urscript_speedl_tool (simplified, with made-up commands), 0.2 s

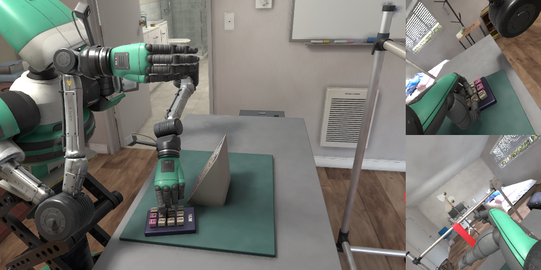R -57 135 686, 84 13 52, 54 -15 -83, 96, tips 15 -12 123, 21 106 124, 4 106 125, -13 107 122, -28 104 102. L -121 538 672, -3 99 -16, -8 16 98, 5, tips 18 -32 106, 18 -60 108, 7 -45 64, -10 -42 57, -22 -41 52. Camera 575, -2 43 90, 100 4 0

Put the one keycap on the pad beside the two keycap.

right: speedl(in_tool([0.000, 0.000, 0.000, 0.00, 0.00, 0.00]), a=5)
right: rq_move(0)
right: set_thumb([0.000, 0.000, 0.000])
right: set_index([0.000, 0.000, 0.000])
right: set_middle([0.000, 0.000, 0.000])
right: set_ring([0.000, 0.000, 0.000])
right: set_little([0.000, 0.000, 0.000])
left: speedl(in_tool([0.000, 0.000, 0.000, 0.00, 0.00, 0.00]), a=5)
left: rq_move(255)
left: set_thumb([0.000, 0.000, 0.000])
left: set_index([0.000, 0.000, 0.000])
left: set_middle([0.000, 0.000, 0.000])
left: set_ring([0.000, 0.000, 0.000])
left: set_little([0.000, 0.000, 0.000])
